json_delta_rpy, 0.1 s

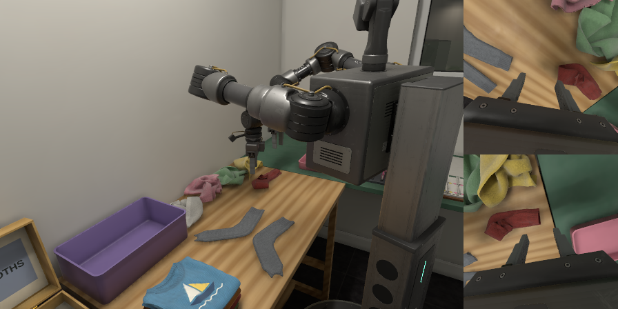R 569 -168 152, -1 0 -100, 24 -97 0, 50. L 464 86 141, 0 0 -100, 65 -76 0, 60. Base. Camera -392 855 662, 74 -57 -37, -62 -78 -4

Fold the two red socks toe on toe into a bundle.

{"base": {"forward": 0.0, "left": 0.0, "turn_left": 1.4}}
